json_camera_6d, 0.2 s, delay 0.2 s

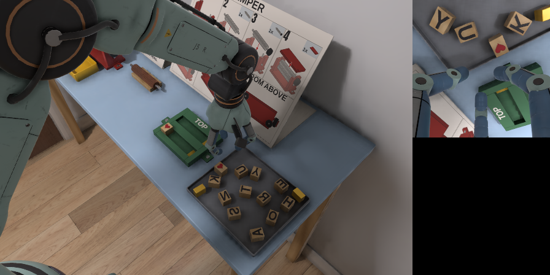R 50 13 783, 3 61 79, -96 -21 19, 38, tips 0 -27 146, 23 14 146, -23 13 146. Base. Camera 687, -3 -62 -79
{"arm": {"position": [0.050, 0.013, 0.783], "rotation": [-0.284, 0.761, -0.583, -0.959, -0.209, 0.194], "gripper": 0.038, "thumb": [0.000, -0.027, 0.146], "index": [0.023, 0.014, 0.146], "middle": [-0.023, 0.013, 0.146]}, "base": [0.000, 0.000, 0.000]}

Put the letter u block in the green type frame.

{"arm": {"position": [0.064, 0.029, 0.770], "rotation": [-0.123, 0.785, -0.607, -0.992, -0.082, 0.095], "gripper": 0.038, "thumb": [0.000, -0.026, 0.146], "index": [0.023, 0.014, 0.146], "middle": [-0.023, 0.013, 0.146]}, "base": [0.000, 0.000, 0.000]}
